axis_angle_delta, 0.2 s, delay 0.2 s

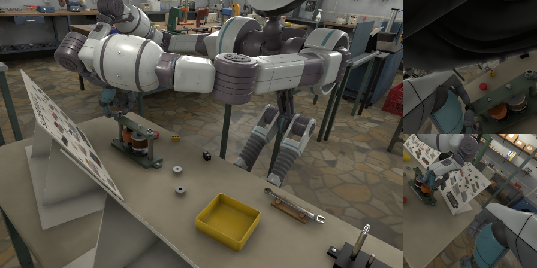R 574 -531 204, 0 0 -100, 94 35 0, 51, tips 21 22 153, 30 93 155, 6 94 154. L 690 -232 113, 0 -2 -100, 100 6 0, 6, tips 24 -39 133, 26 -76 135, 9 -54 93. Base. Camera 1152 532 514, -67 -57 -47, -67 74 7

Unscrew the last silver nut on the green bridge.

right position: 0.0 0.1 0.0; rotation: 0.67 -0.74 0.06 0.1; gripper: 5.1; thumb: 0.0 0.0 0.0; index: 0.0 0.0 0.0; middle: 0.0 0.0 0.0
left position: -0.2 -0.1 0.0; rotation: 0.10 -0.02 -0.99 13.2; thumb: 0.0 0.0 0.0; index: 0.0 0.0 0.0; middle: 0.0 0.0 0.0
base: 0.0 0.0 0.0
